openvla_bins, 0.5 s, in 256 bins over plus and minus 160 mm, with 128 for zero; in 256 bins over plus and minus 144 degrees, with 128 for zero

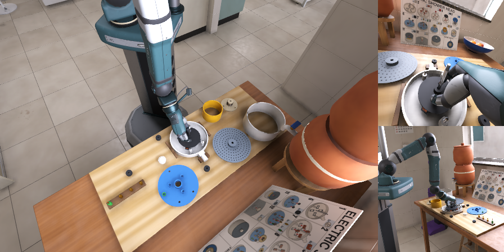R -1 39 781, 41 46 79, 3 86 -52, 18, tips 16 24 124, 15 70 125, 7 43 73. Base. Camera 748, 2 -52 -86

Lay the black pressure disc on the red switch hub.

109 135 109 128 127 130 51 127 122 129 127 133 129 128 128 127 128 128 128
